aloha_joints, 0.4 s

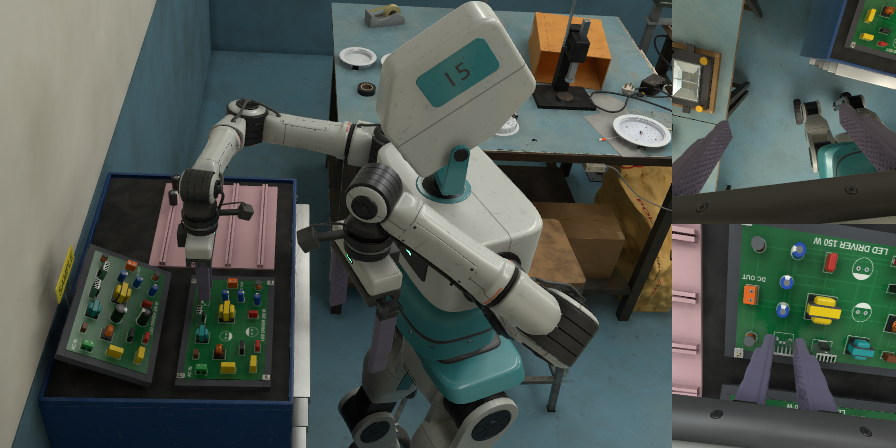R joints 94 35 -83 94 -86 99 -99, 483 -161 49, 0 1 -100, 38 92 0, 23. L joints 151 44 -110 89 -47 115 -133, 364 259 321, 0 0 -100, 0 -100 0, 128. Torso joints 379. Base. Camera 763 949 1202, -34 -68 -65, -91 40 7
[2.639, 0.767, -1.925, 1.548, -0.816, 2.000, -2.327, 1.00, 1.634, 0.619, -1.440, 1.638, -1.503, 1.730, -1.723, 0.18, 0.379, 0.000, 0.000, 0.000]

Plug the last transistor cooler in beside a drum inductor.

[2.639, 0.767, -1.925, 1.548, -0.816, 2.000, -2.327, 1.00, 1.620, 0.625, -1.446, 1.650, -1.514, 1.717, -1.718, 0.00, 0.379, 0.000, 0.000, 0.000]
